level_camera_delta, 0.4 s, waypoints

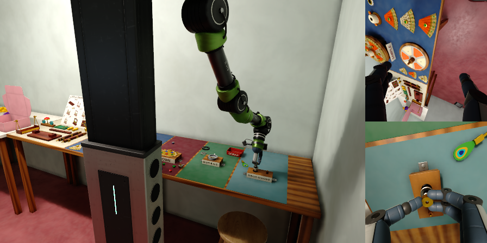R 402 572 1088, 1 100 1, 48 -1 88, 6, tips 0 -13 128, 12 11 129, -12 10 129. L -452 394 1230, -19 88 44, -41 33 -85, 126, tips 0 75 145, 12 -74 147, -12 -74 147. Base. Camera 1441, 0 29 96, 100 0 0

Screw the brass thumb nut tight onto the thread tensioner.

R499500502500615501494t500513491i500492495m500492495 L500500500 B500500500
